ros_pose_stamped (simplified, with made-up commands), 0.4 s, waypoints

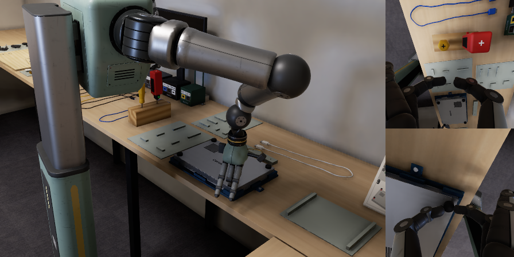R 362 -253 828, 0 -1 -100, -81 -59 0, 16, tips 0 -19 129, 23 97 134, 0 14 131, -23 99 133. L 357 377 1037, 0 0 -100, 100 0 0, 12, tips 0 16 129, 23 -103 129, 0 -14 130, -23 -103 129. Base. Camera -326 -1130 1532, 47 78 -42, 86 -50 2
right_pose: {position: {x: 0.3616, y: -0.2526, z: 0.8281}, orientation: {x: 0.891, y: -0.454, z: 0.004, w: 0.003}}
right_gripper: {position: 0.0156}
right_thumb: {thumb_x: 0.0000, thumb_y: -0.0189, thumb_z: 0.1290}
right_index: {index_x: 0.0230, index_y: 0.0973, index_z: 0.1339}
right_middle: {middle_x: 0.0000, middle_y: 0.0144, middle_z: 0.1309}
right_ring: {ring_x: -0.0230, ring_y: 0.0988, ring_z: 0.1326}
left_pose: {position: {x: 0.3574, y: 0.3768, z: 1.0366}, orientation: {x: 0.706, y: 0.708, z: 0.002, w: 0.001}}
left_gripper: {position: 0.0124}
left_thumb: {thumb_x: 0.0000, thumb_y: 0.0160, thumb_z: 0.1288}
left_index: {index_x: 0.0230, index_y: -0.1026, index_z: 0.1289}
left_middle: {middle_x: 0.0000, middle_y: -0.0141, middle_z: 0.1304}
left_ring: {ring_x: -0.0230, ring_y: -0.1027, ring_z: 0.1290}
base: {forward: 0.0000, left: 0.0000, turn_left: 0.000}

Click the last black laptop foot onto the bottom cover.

right_pose: {position: {x: 0.3611, y: -0.2511, z: 0.8247}, orientation: {x: 0.891, y: -0.454, z: 0.004, w: 0.002}}
right_gripper: {position: 0.0125}
right_thumb: {thumb_x: 0.0000, thumb_y: -0.0178, thumb_z: 0.1285}
right_index: {index_x: 0.0230, index_y: 0.1001, index_z: 0.1315}
right_middle: {middle_x: 0.0000, middle_y: 0.0126, middle_z: 0.1297}
right_ring: {ring_x: -0.0230, ring_y: 0.0999, ring_z: 0.1320}
left_pose: {position: {x: 0.3575, y: 0.3768, z: 1.0366}, orientation: {x: 0.706, y: 0.708, z: 0.002, w: 0.001}}
left_gripper: {position: 0.0126}
left_thumb: {thumb_x: 0.0000, thumb_y: 0.0158, thumb_z: 0.1285}
left_index: {index_x: 0.0230, index_y: -0.1028, index_z: 0.1287}
left_middle: {middle_x: 0.0000, middle_y: -0.0141, middle_z: 0.1301}
left_ring: {ring_x: -0.0230, ring_y: -0.1031, ring_z: 0.1293}
base: {forward: 0.0000, left: -0.0001, turn_left: 0.000}
